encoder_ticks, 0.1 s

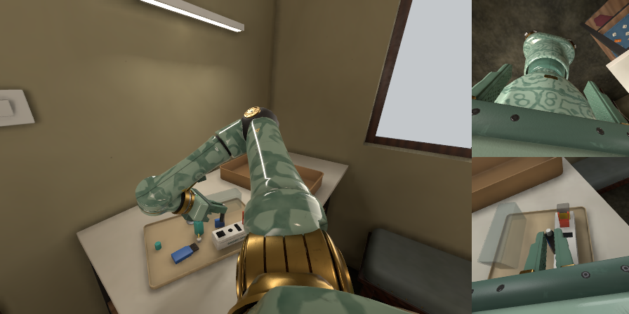R joints 4 112 -11 123 147 -154 50, 280 -557 123, -58 -62 -53, -73 68 0, 13. L joints 144 21 -92 120 164 -98 126, 324 35 235, -12 -1 -99, 0 -100 1, 110. Torso joints 180. Base. Head -81 21. Camera 156 -92 471, 15 -92 -35, -99 -16 0
2093,3323,1926,3446,3724,300,2618,13,3691,2285,1000,3419,3909,934,3476,110,180,0,0,2048,1131,2285

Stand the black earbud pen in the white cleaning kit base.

1928,3397,1957,3405,3713,418,2616,8,3694,2286,1002,3419,3913,933,3477,110,179,0,0,2048,1131,2285
